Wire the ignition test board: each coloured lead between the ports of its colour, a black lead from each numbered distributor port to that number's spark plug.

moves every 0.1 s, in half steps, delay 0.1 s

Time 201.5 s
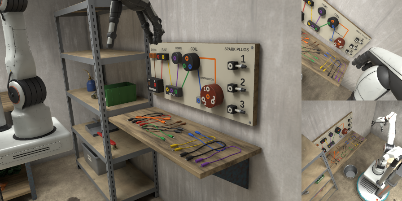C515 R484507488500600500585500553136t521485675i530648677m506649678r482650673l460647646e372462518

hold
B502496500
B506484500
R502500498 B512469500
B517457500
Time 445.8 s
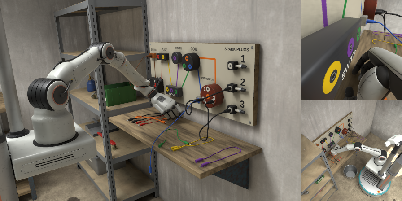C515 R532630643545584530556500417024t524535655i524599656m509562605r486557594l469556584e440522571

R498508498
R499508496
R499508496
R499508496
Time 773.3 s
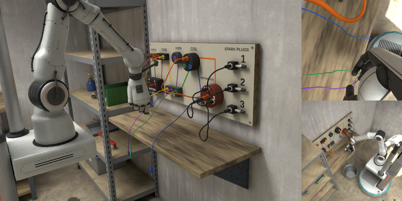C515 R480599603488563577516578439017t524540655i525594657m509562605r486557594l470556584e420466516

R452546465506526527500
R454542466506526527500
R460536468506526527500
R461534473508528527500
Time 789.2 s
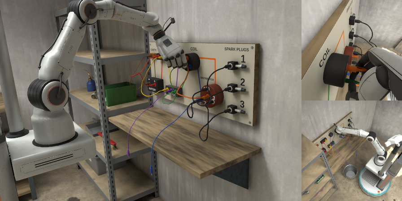C515 R537552613531586540541526412000t521551654i527577657m510564589r486561579l469560572e434478535

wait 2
R506494503t505517491i503484489m499499503r500499502l501499502
R502496500t504501499i500502497m499499508r500499506l501497507
R500496498t503489502i498515499m499498514r500495510l502495509
R501496496t503488501i498518500m500498512r500497511l501497509
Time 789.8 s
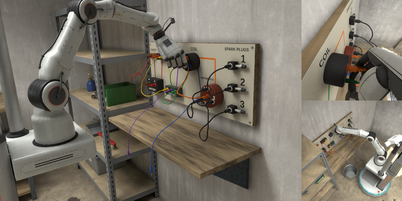C515 R537552613531586540541526412000t522551654i527577656m509563593r486560582l469558574e433478535

Rt501487501i497517501m500499508
Rt500496500i498511501m500500504r500500503l500501504
Ri498506501r500500502
R495500495m500501500
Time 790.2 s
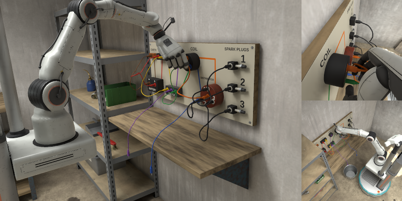C515 R537551613531586540541526413019t525538655i524596656m509561605r486557592l470555584e433478535

R482496485i499500500
R463492473i500499500
R445486462i500497500
R427486454502502502500i500496500
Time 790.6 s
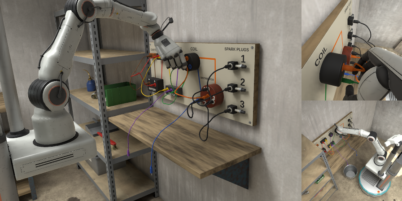C515 R534551611530587540542526413020t524540655i523599657m509562605r486557594l470556585e430475532

R414488450503506506500i500496500
R406494451507512511500
R407502459512520516500i500498500
R412510466515524520500
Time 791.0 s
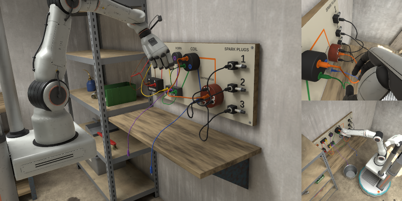C515 R516548601530586542537530412018t524540655i524595657m509562605r486557594l470556585e418467520

R421514473517526522500
R429516476517526524500
R432520479517526524500
R436524483517526524500
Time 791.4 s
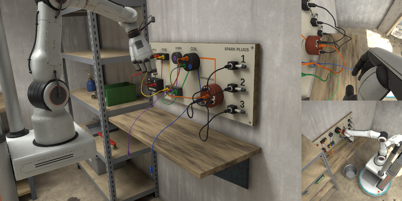C515 R499551595526584547515545412017t524540655i524594657m509562605r486557594l470556585e411464511

R439532486517526524500
R445540489519526525500
R455550492519526523500
R459558492519526523500
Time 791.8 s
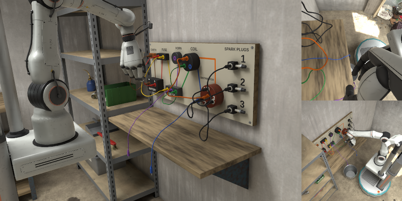C515 R486558593522581554490557418017t524540655i524594657m509562605r486557594l470556585e408463506

R462560495517524522500
R462562495519524523500
R464564495519526523500
R462564497519526523500
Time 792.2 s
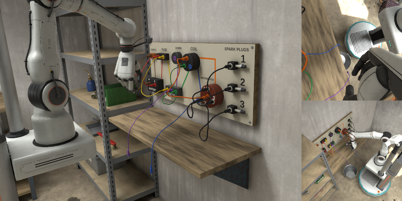C515 R477571593521577560465563431017t524540655i524594657m509562605r486557594l470556585e408463505

R464564497519526523500
R464564495519524523500
R466564495519524521500
R468562498517524520500
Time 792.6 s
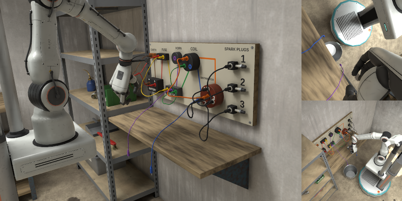C515 R470584593522572566442564449017t524540655i524594657m509562605r486557594l470556585e409463505

R470562496517524520500
R476560497518522519500
R478558497516520518500
R482554498516518516500
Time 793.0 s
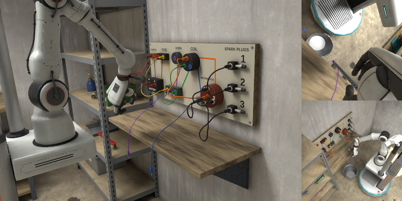C515 R463598594525567570426560469017t524540655i524594657m509562605r486557594l470556585e413464508

R482554498516518516500
R482554498514518516500
R484550498514518514500
R482552498514518514500
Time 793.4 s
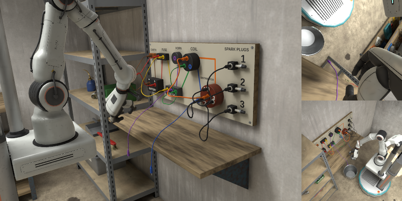C515 R460609594527562573416553486017t524540655i524594657m509562605r486557594l470556585e420466513

R482554498514520516500
R482554500516520516500
R482560500516522518500
R484564498518522519500
